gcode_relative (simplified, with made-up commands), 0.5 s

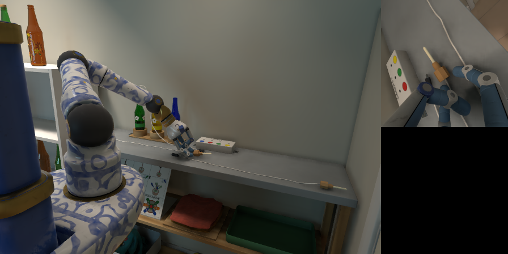R 515 -103 29, 20 -61 -77, -22 73 -64, 36, tips 0 28 102, 21 12 147, -21 12 146. Base. Camera -408 -462 424, 89 36 -28, 38 -92 2

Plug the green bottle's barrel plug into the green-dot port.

G91 G1 X19.2 Y14.5 Z17.7 A-2.3 B-0.9 C0.2 S35.7
